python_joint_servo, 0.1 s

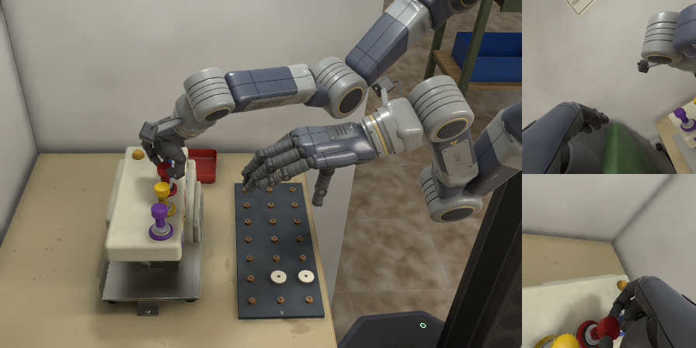R joints -23 59 -11 43 -28 -95 77, 644 -52 989, 0 0 -100, 61 -79 0, 12, tips 17 27 106, 18 65 107, 6 43 72, -9 40 64, -21 39 57. L joints -55 29 60 136 -9 -85 -22, 467 192 1137, 47 0 -88, -88 -1 -47, 96, tips 15 12 123, 21 -106 124, 4 -106 125, -13 -107 122, -28 -104 102. Torso joints 667. Base. Camera 610 819 1661, -13 -78 -62, -99 14 4
right.servo_j([-0.393, 1.033, -0.184, 0.755, -0.482, -1.656, 1.343])
right.gripper.move(0.012)
right.move_thumb(0.017, 0.027, 0.106)
right.move_index(0.018, 0.065, 0.107)
right.move_middle(0.006, 0.043, 0.072)
right.move_ring(-0.009, 0.040, 0.064)
right.move_little(-0.021, 0.039, 0.057)
left.servo_j([-0.965, 0.499, 1.045, 2.375, -0.162, -1.476, -0.381])
left.gripper.move(0.096)
left.move_thumb(0.015, 0.012, 0.123)
left.move_index(0.021, -0.106, 0.124)
left.move_middle(0.004, -0.106, 0.125)
left.move_ring(-0.013, -0.107, 0.122)
left.move_little(-0.028, -0.104, 0.102)
torso.move(0.667)
base.move(0.000, 0.000, 0.000)

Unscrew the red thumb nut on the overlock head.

right.servo_j([-0.308, 0.895, -0.213, 1.012, -0.362, -1.516, 0.936])
right.gripper.move(0.000)
right.move_thumb(0.018, 0.033, 0.104)
right.move_index(0.019, 0.059, 0.105)
right.move_middle(0.006, 0.043, 0.069)
right.move_ring(-0.010, 0.040, 0.061)
right.move_little(-0.021, 0.039, 0.056)
